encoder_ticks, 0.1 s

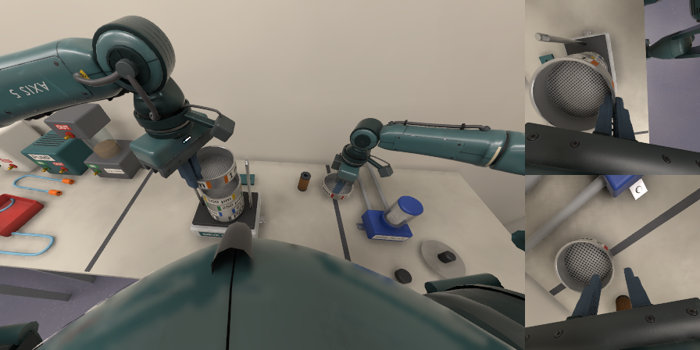R joints 82 63 -101 107 80 -74 -11, 424 -303 82, 1 0 -100, -84 55 -1, 36. L joints 96 35 -79 122 -77 100 -35, 336 98 281, -2 1 -100, -83 55 2, 4. Torso joints 428. Base. Head -7 50. Camera 106 -9 552, 64 -8 -77, -12 -99 0
2976,2760,903,3262,2964,1211,1925,36,3141,2446,1150,3436,1175,3186,1650,4,428,0,0,2048,1969,2616

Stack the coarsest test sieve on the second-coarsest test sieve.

2976,2760,903,3262,2964,1211,1925,36,3142,2437,1148,3409,1166,3190,1631,0,428,0,0,2048,1968,2616
